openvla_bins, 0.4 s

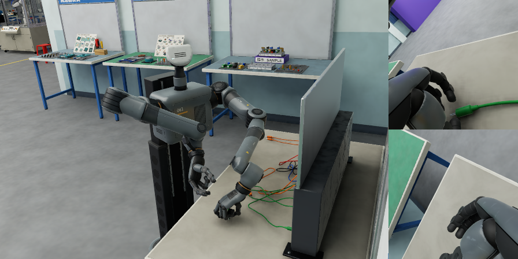R 55 213 1345, 64 47 -61, -49 86 15, 36, tips 17 21 123, 26 73 125, 6 73 125, -13 41 67. L 142 364 1468, 7 92 39, 96 -17 23, 14, tips 18 -25 108, 26 -68 109, 6 -43 75, -13 -40 67. Base. Camera 921, -6 -92 -39

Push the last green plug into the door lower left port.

128 128 128 128 128 128 95 128 128 128 128 128 128 128 128 128 128 128 128 129 137 134 128 128 128 38 128 128 128 128 128 128 128 128 128 128 128 128 128 128 128
